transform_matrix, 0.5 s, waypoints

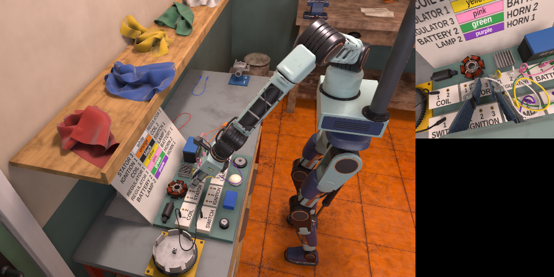R 507 403 865, 51 -1 -86, -1 -100 1, 22. Base. Camera 244 1104 1721, 21 -72 -66, -97 -25 -3
matrix: 0.861 -0.010 0.508 0.507 -0.005 -1.000 -0.012 0.403 0.508 0.008 -0.861 0.865; gripper: 0.022
base: 0.000 0.000 0.000

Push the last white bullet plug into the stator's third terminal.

matrix: 0.864 0.029 0.502 0.490 0.033 -0.999 0.001 0.391 0.502 0.016 -0.865 0.939
